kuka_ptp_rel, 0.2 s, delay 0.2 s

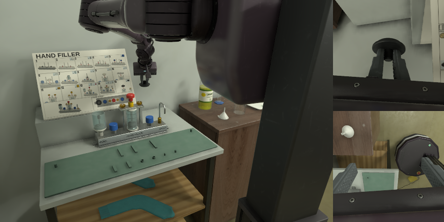R joints 152 58 -147 115 -79 26 -151, 420 -332 362, -1 1 -100, -96 -26 1, 110. L joints 91 31 -107 75 -44 -16 -56, 706 144 227, 58 -9 -81, 15 99 0, 14. Torso joints 841. Camera -404 382 531, 88 -28 -39, -31 -95 1

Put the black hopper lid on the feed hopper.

R: PTP_REL {A1 -0.02, A2 -0.07, A3 0.03, A4 -0.05, A5 -0.01, A6 0.06, A7 0.00}
L: PTP_REL {A1 2.71, A2 6.72, A3 0.14, A4 7.08, A5 -2.35, A6 -0.60, A7 1.42}
L: GRIP(4.5)
